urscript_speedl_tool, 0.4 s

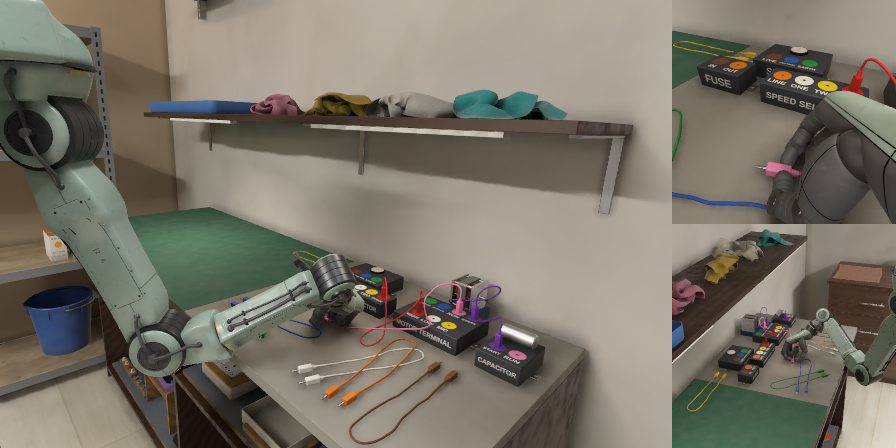R -15 465 887, -39 85 35, 67 0 74, 0, tips 22 42 128, 24 68 131, 8 52 78, -13 50 70. Base. Camera 468, 1 25 97, 100 -3 0

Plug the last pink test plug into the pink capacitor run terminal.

speedl(in_tool([0.018, 0.017, -0.014, -0.57, 0.00, 0.94]), a=5)
rq_move(254)
set_thumb([0.000, -0.006, 0.004])
set_index([-0.001, 0.007, 0.005])
set_middle([0.000, 0.007, -0.003])
set_ring([0.000, 0.004, -0.003])
set_base([0.000, 0.000, 0.000])
